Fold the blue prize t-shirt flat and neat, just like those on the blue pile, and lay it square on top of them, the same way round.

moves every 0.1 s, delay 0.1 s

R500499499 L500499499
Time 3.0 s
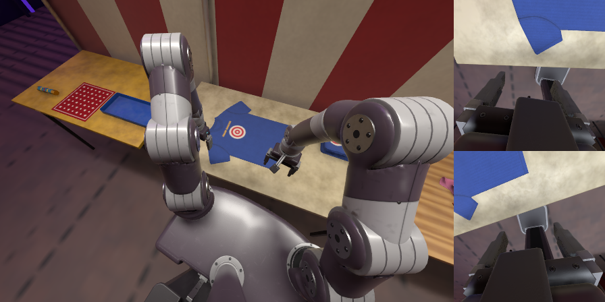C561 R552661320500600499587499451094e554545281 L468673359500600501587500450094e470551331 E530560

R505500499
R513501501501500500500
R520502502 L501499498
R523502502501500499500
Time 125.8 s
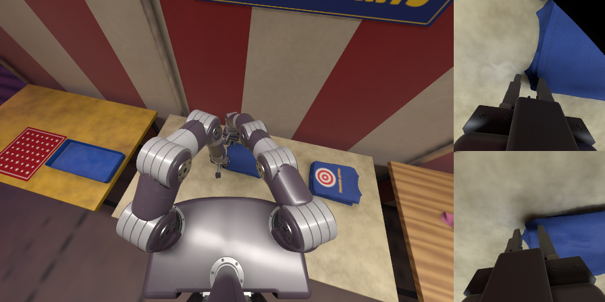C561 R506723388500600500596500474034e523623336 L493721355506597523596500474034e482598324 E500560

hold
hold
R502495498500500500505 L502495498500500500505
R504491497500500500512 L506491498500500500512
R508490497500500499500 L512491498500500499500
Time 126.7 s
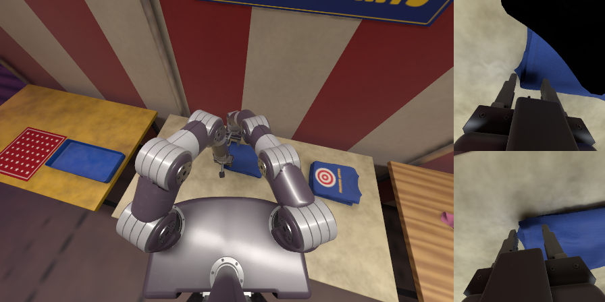C561 R510720387503600499596497474050e524617337 L499719354510597523596497474050e484597321 E500560

R505506498 L506505499500500499500
R502504498 L503504499
hold
hold
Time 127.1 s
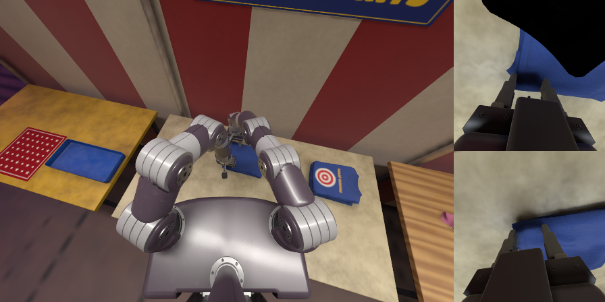C561 R513722386505600498596495474050e525619337 L502721353511597522596495474050e484599320 E500560

hold
R500500499 L500500499
R501502499 L500502499
R501503499 L501503499
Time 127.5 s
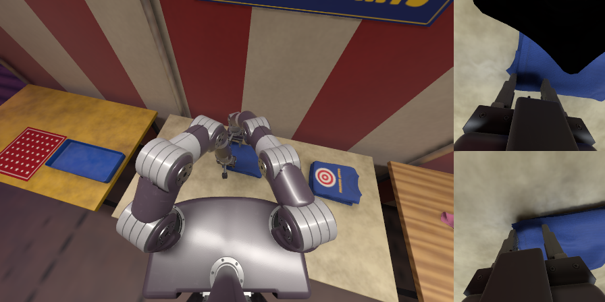C561 R513722386505600498596495474050e525619337 L503721353511597522596495474050e485599320 E500560

R501503499 L501503499
R501504498 L501503499
R502504498 L501503499
R501503498 L501503499
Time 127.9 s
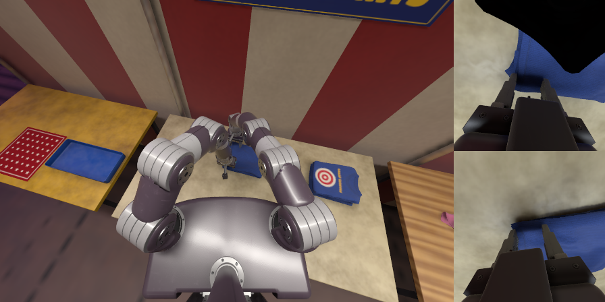C561 R513724386505600498596495474050e525621336 L503722353511597522596495474050e485601320 E500560

R501502499 L501502499
hold
hold
hold
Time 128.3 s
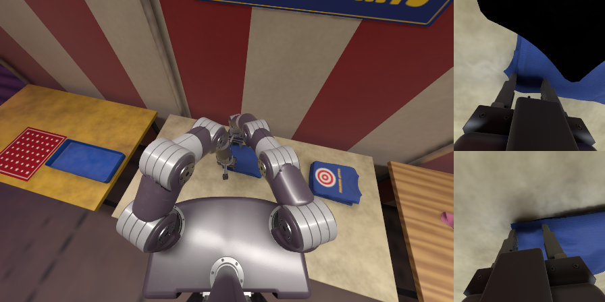C561 R514725386505600498596495474050e525622336 L503724353511597522596495474050e485602320 E500560

R500500499 L500501499
R500501499 L500502499
hold
hold
hold
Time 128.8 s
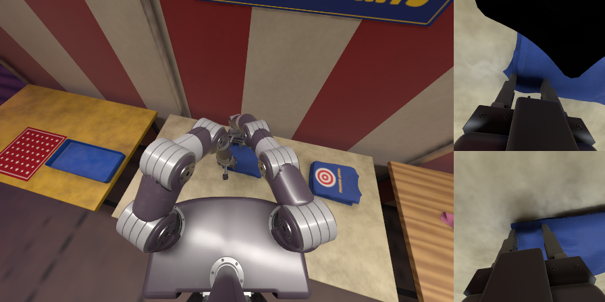C561 R514726386505600498596495474050e525623336 L503724353511597522596495474050e485603320 E500560

R500501499 L500501499
R500502499 L500502499
hold
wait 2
R500501498 L500502500
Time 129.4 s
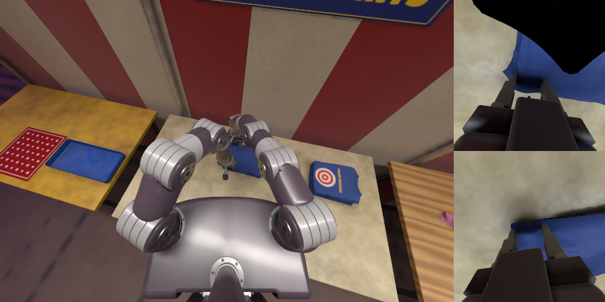C561 R514726386505600498596495474050e525624337 L503725353511597522596495474050e486603320 E500560

R500502498 L500503500
R500502499
R500502499
hold
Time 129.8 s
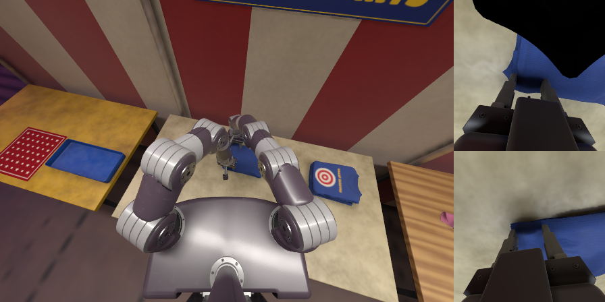C561 R514726387505600498596495474050e525624337 L503725354511597522596495474050e486604321 E500560

hold
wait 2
R500502498500500500494 L500502499500500500494
hold
hold
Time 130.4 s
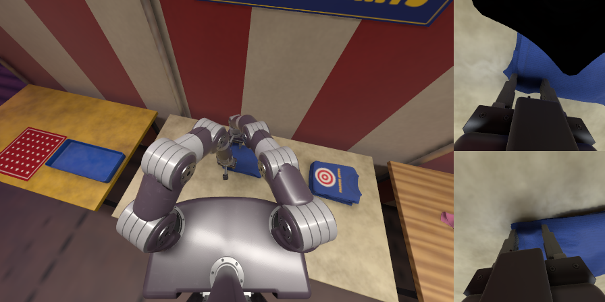C561 R514726387505600498596495474048e525624337 L503725354511597522596495474048e486603321 E500560

hold
R501501498500500500497 L500501500500500499497
hold
L500501500500500500500
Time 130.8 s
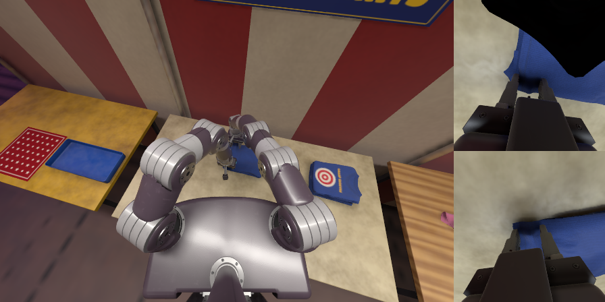C561 R514726387505600498596495474042e525624337 L503725353511597522596495474041e485604320 E500560

R500502499
hold
hold
R500501498500500500495 L500501499500500500495
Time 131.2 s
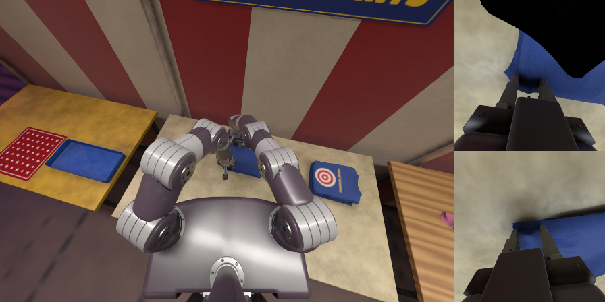C561 R514727387505600498596495474042e525624337 L503725354511597522596495474041e485604321 E500560

hold
hold
hold
R501502498500500500495 L500501499500500500496
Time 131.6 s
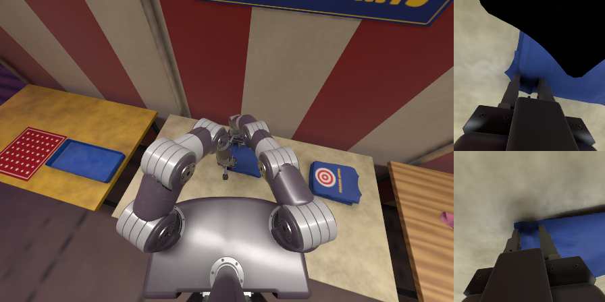C561 R514726387505600498596495474037e525624337 L503725353511597522596495474037e486604321 E500560

hold
hold
R500502498500500499496 L501501500500500500495
hold
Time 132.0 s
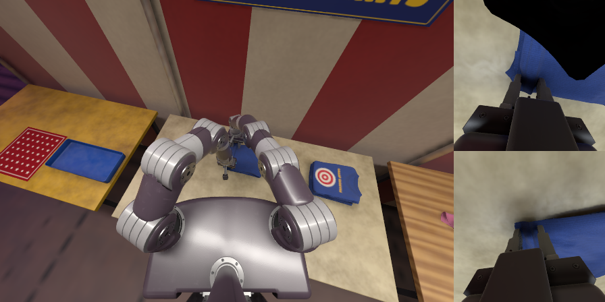C561 R514726387505600499596495474030e526624337 L503725353511597522596495474029e486604321 E500560

L500501499
hold
R501502498500500500494 L500501500501500500496
hold
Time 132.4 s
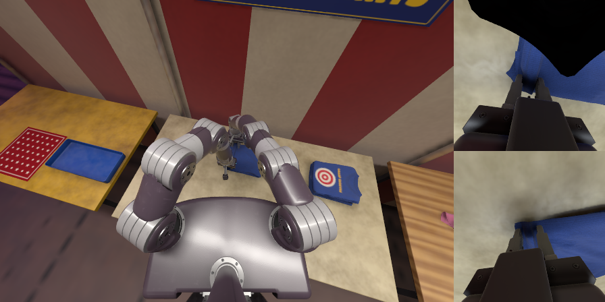C561 R514726387505600499596494474025e525624337 L503725353511597522596495474025e486603321 E500560

hold
R500502498500500500496 L501501499500500499495
hold
L500501499500500500500
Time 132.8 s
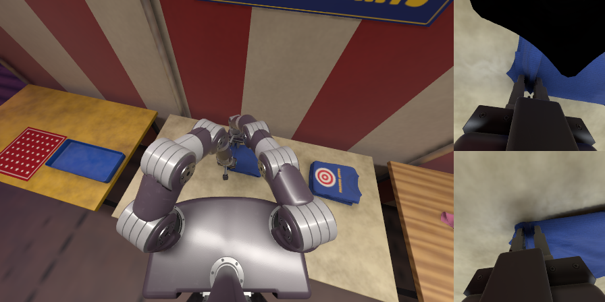C561 R514726387505600499596495473022e525624337 L503725353511597522596495474021e485604320 E500560

hold
hold
hold
R500502498499500500495 L500501499500500500495
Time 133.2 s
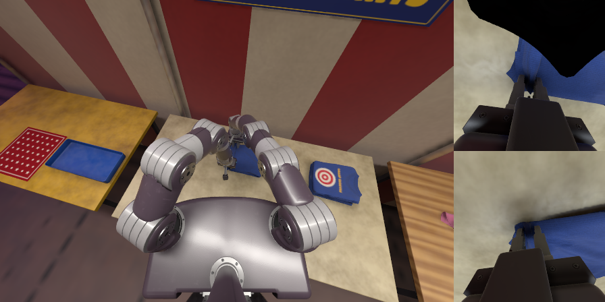C561 R514726387505600499596495473022e525624337 L503725353511597522596495474021e486604320 E500560

hold
hold
hold
R500502498500500500493 L500501500500500500493
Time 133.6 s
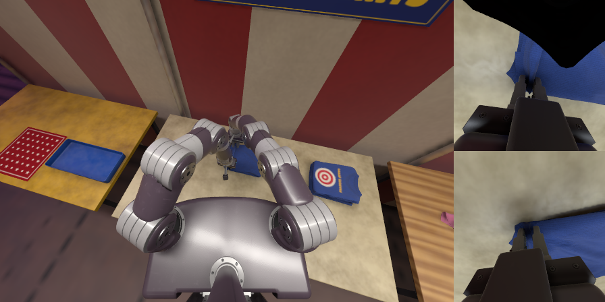C561 R514726387505600498596494473018e525624337 L503725353511597522596495474017e486604321 E500560

hold
R500502498500500500496 L500502499500500500494
L500502499500500500494
L500502499500500500495
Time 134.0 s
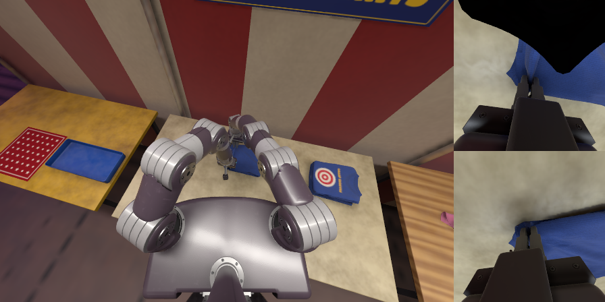C561 R514726387505600498596494473008e525624337 L503725354511597522596495474009e486603321 E500560

L500502499500500500495
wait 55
R501499498 L500500499
R501497498 L500497499
R501494498 L500494499
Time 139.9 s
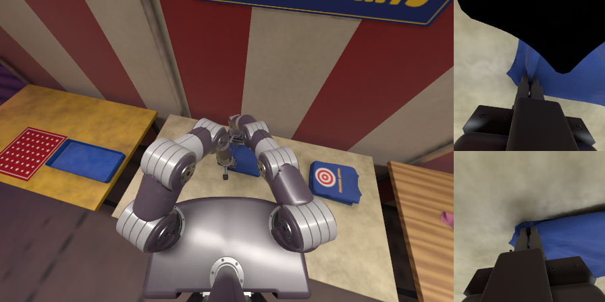C561 R514726387505600498596494473008e525624337 L503725354511597522596495474008e486603321 E500560

R501491499 L501492498
R501489499 L501490498
R501489498 L501489499
R501489498 L501489499
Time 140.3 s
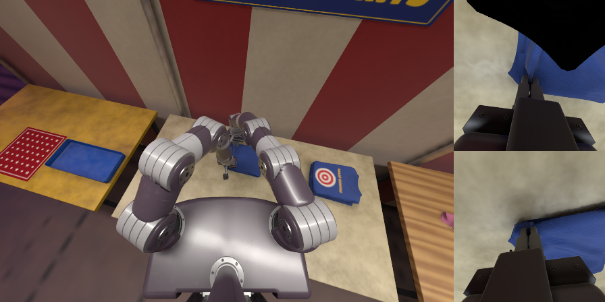C561 R514724386505600498596494473007e525620337 L504722353511597522596495474007e486600320 E500560

R501490499 L501490499
R501491499 L500491499
R501493498 L500493499
R500495499 L500496499
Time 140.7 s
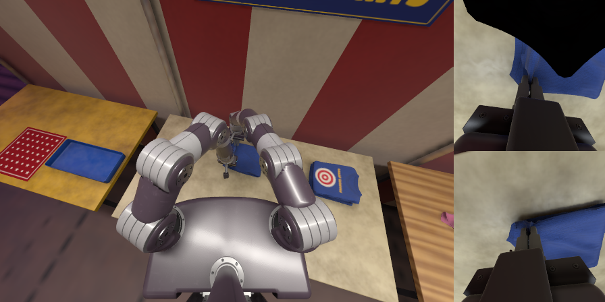C561 R514720386505600498596494473007e525615337 L504718353511597522596495474007e486596320 E500560

hold
hold
hold
R499501499 L499502499
R499504499 L499504499
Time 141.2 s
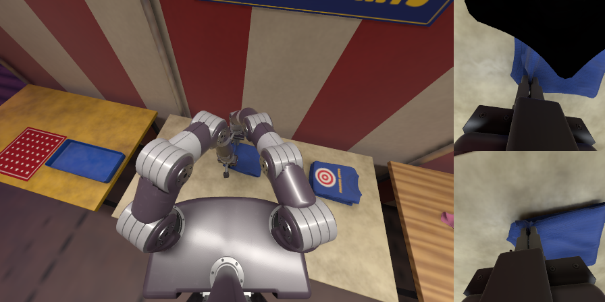C561 R515719386505600498596494473007e525614337 L504717353511597522596495474007e486595320 E500560

R499506499 L499506499
R499507499 L499507499
R499508499 L498508499
R499508500 L499508500
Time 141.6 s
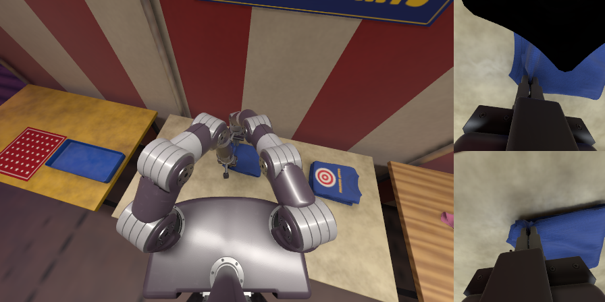C561 R514721386505600498596494473007e525617337 L504720353511597522596495474007e486598320 E500560

R499508500 L499509499
R499508499 L499508499
R499507498 L499507499
R499505499 L499505499
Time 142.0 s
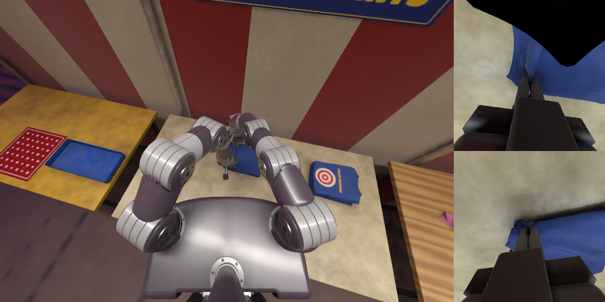C561 R514724386505600498596494473007e525622336 L504723353511597522596495474007e486602320 E500560

R499503499 L499503499
hold
hold
R500501499500500500508 L499502499500500500508
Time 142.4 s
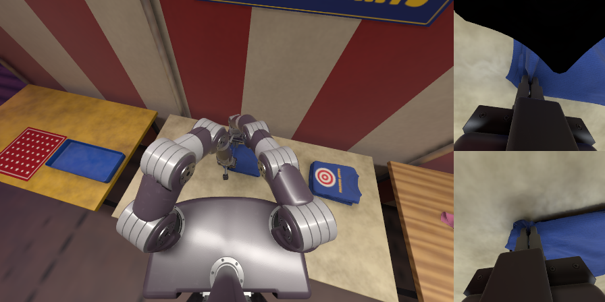C561 R514726387505600498596494473007e525624337 L503724354511597522596495474007e486603320 E500560

hold
R500501498500500501507 L499501499500500500506
hold
R500500498500500500507 L500500499500500500506
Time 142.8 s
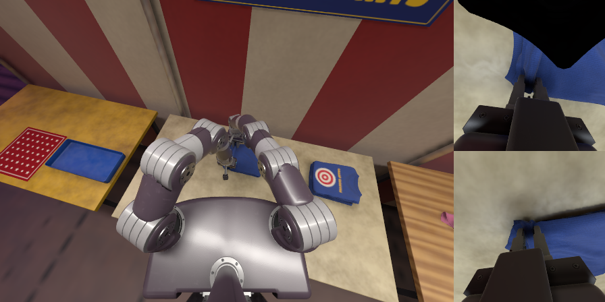C561 R514726386505600498596495473020e525624336 L503725353511597522596495474021e486603320 E500560

hold
R500500499500500500506 L499500499500500500506
hold
R500501499500500500507 L500500499500500500506
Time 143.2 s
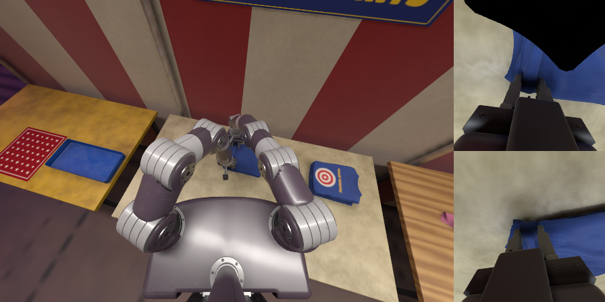C561 R513726386505600498596495473032e525624336 L503725353511597522596495474033e485603320 E500560

hold
R500500498500500500506 L500500499500500500507
hold
hold
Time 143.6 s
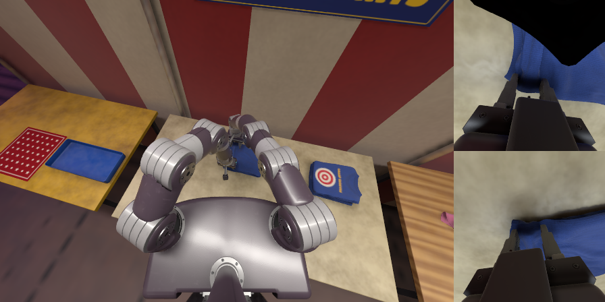C561 R513726387505600498596495474045e525624336 L503725353511597522596495474045e485604320 E500560

hold
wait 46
R501500498500500500506 L500500499500500500505
hold
hold
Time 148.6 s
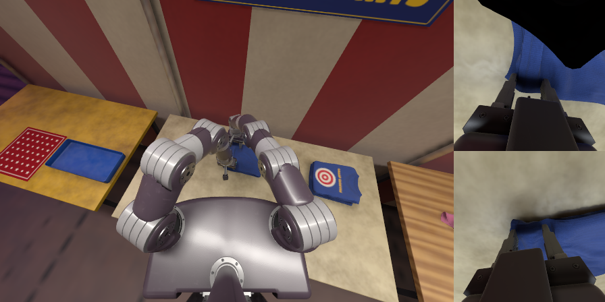C561 R514726386505600499596495474050e525623336 L503725353511597522596495474050e486604320 E500560

L500499500
hold
hold
hold
R500496499 L500494499
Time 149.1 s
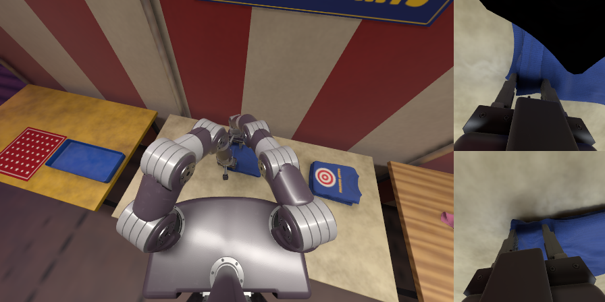C561 R514726386505600499596495474050e525623336 L503725353511597522596495474050e486604320 E500560

R500490498 L500489499
R501485498 L501485498500500501500
R501482499501500501500 L502483498
R503480499501500502500 L503481498501500502500
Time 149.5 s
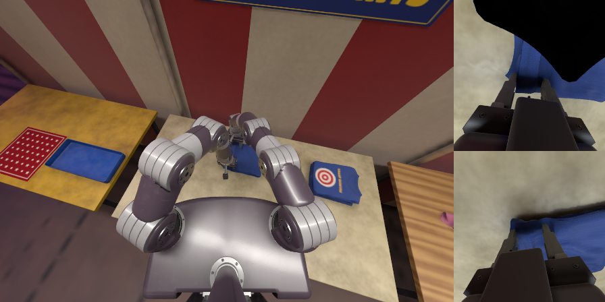C561 R514724386505600498596495474051e525619337 L503722353511597522596495474050e486600320 E500560

R505479497500500502500 L504480498501500502500
R509479496500500502500 L508480496501500503500
R513480495501500503503 L513481495501500503503
R517484495501500504500 L516485494501500504500
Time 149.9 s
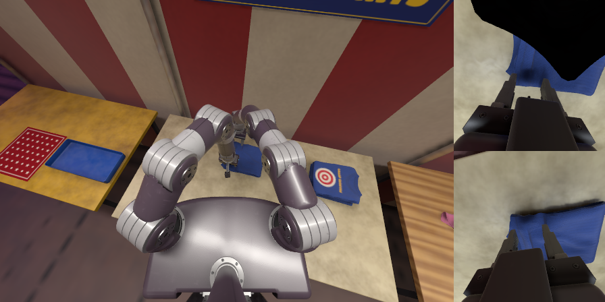C561 R515716386502600499596498474051e527609337 L505714353509597523597498474050e491591322 E500560

R519488494501500504500 L518489493501500504500
R519493494500500503500 L519493493501500503500
R519495494500500502500 L519495495501500503500
R518497494500500502500 L518497495
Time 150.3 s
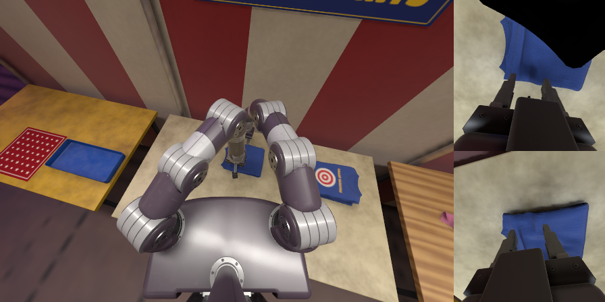C561 R522710384497600501596504474054e533600337 L512709350503597524596504474053e500586321 E500560

R517497495501500502500 L517498494501500502500
R515499494501500502500 L515498495501500502500
R511498496 L511498496
R507499496500500501500 L506499497
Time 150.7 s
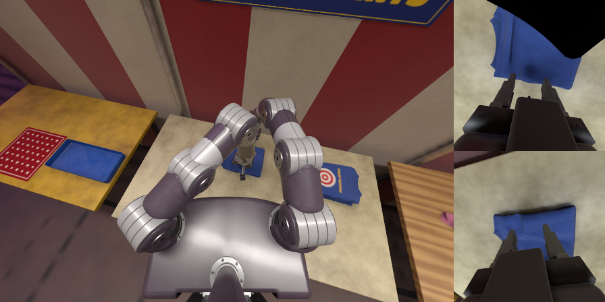C561 R529709382493600502596507474054e539597337 L519708348499597525596508474053e505586317 E500560

hold
hold
L499499499500500500500
hold
